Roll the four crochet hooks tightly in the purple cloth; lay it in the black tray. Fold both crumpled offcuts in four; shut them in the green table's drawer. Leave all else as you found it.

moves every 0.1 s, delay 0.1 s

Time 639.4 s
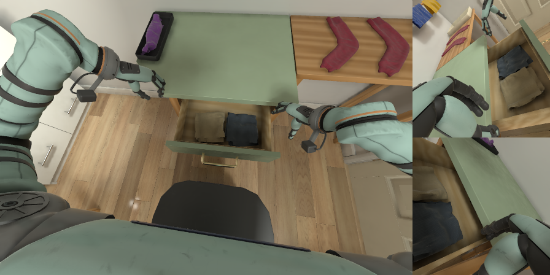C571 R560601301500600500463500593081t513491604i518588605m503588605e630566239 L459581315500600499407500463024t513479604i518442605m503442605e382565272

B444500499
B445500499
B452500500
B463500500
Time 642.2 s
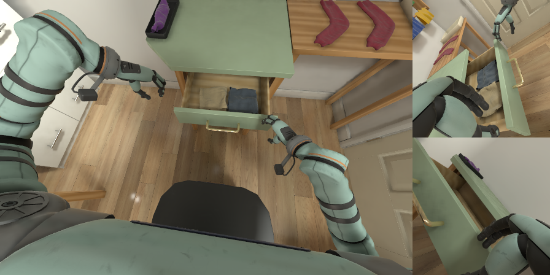C570 R552613300490593534472464589051t513507605i517572606m503569605e596606205 L459581317500600500407500463024t513479604i518442605m503442605e382566272

R489510500511502503500t500504500i500496500m500495500e481503479
R489511500510502503500t500504500i500495500m500495500
R490511500509502503500t500504500i500495500m500495500
R492508502508503502500t500504500i500495500m500495500
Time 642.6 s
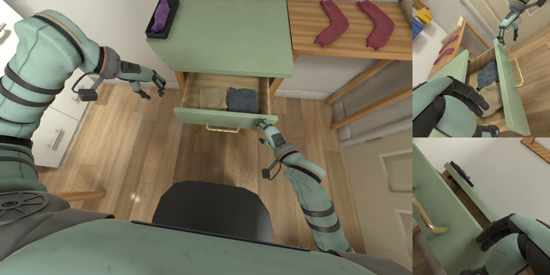C570 R547618301487587548477450583041t513512605i517567606m503563605e588608195 L459581317500600500407500463024t513479604i518442605m503442605e382566272

R493506505507503502500t500504500i500495500m500495500
R494505506506502502500t500504500i500494500m500495500
R494504506506502501500t500504500i500494500m500495500
R494504506506503501500t500505500i500494500m500495500
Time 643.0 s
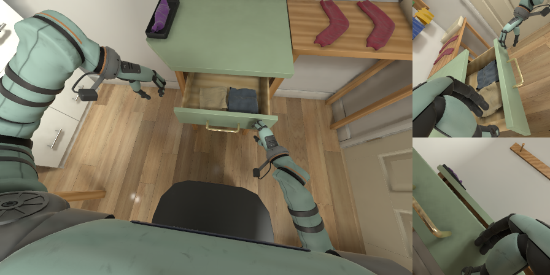C570 R544621304487581557482441579030t513516605i517560606m503557605e580609192 L459581317500600500407500463024t513479604i518442605m503442605e382566272

R494504506506503501500t500505500i500494500m500495500
R494504506506503501500t500505500i500494500m500495500
R493505507506503501500t500505500i500494500m500495500
R494505507506503501500t500505500i500494500m500495500
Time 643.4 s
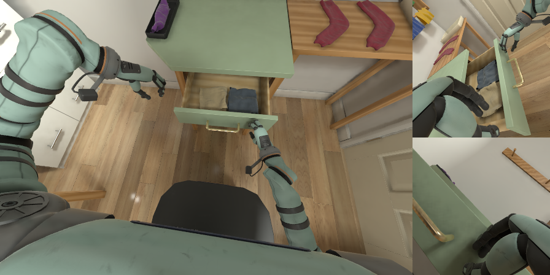C570 R541624307488575565486434574018t513522605i517553606m503551605e571611191 L459581317500600500407500463024t513479604i518442605m503442605e382566272

R494504506505502501500t500505500i500494500m500495500
R496502503503501501500t500505500i500494500m500495500
Rt500506500i500493500m500495500
R501499499t500506500
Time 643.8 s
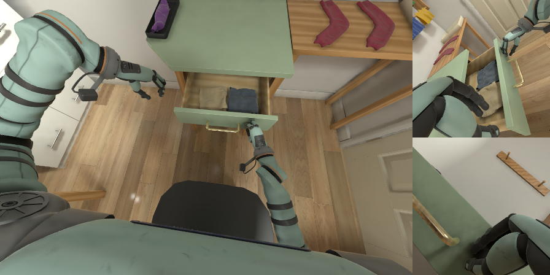C570 R539625309489571570489429570006t513527605i517546606m503545605e564611191 L459581317500600500407500463024t513479604i518442605m503442605e382566272

Rt500506500
Rt500506500
Rt500503499i500497499m500499499
R501498499t501513495i499491497m500496498
